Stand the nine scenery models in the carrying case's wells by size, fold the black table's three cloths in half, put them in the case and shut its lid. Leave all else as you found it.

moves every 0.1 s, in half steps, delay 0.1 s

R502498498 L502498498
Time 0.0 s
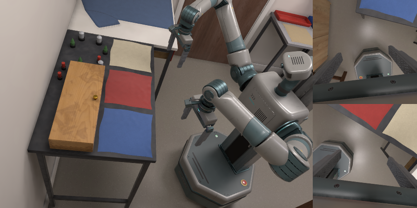C550 R581727507500600500464500593128e635662573 L592727390500600500464500593128e654672333

B502499499
B508497495
B517493490
B527489485
B535486481
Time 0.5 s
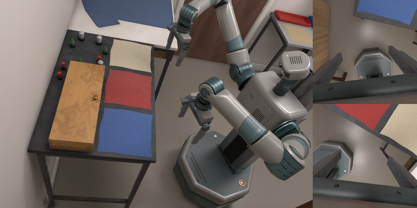C550 R578727509500600500466500594128e633662574 L586727392500600500466500594128e649672334

B542483476
B547480472
B552477469
B556476467
B560474465
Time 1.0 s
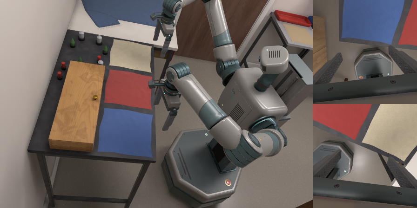C550 R555727526500600500476500597128e617662585 L551727409500600500476500597128e605672345

B561474464
B562473464
B561474465
B559475466
B555477467
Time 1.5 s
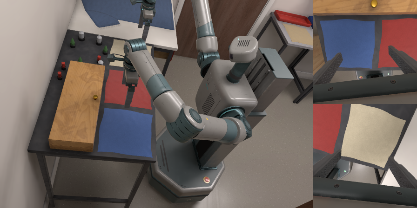C550 R533727548500600500488500599128e603662597 L515727432500600500488500599128e566672359

B550478470
B545481474
B539484478
B532487481
B523490486
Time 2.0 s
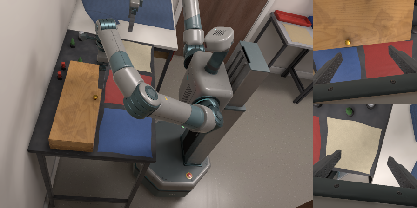C550 R517727567500600500498500600128e591662610 L488727454500600500497500600128e530672377

B514494491
hold
hold
hold
hold
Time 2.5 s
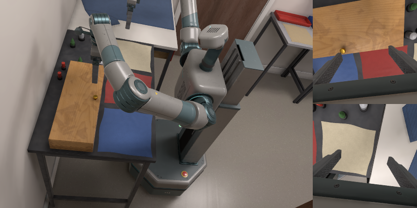C550 R515727571500600500500500600128e589662614 L483727458500600500500500600128e520672383

hold
hold
hold
hold
R494498489 L503500495
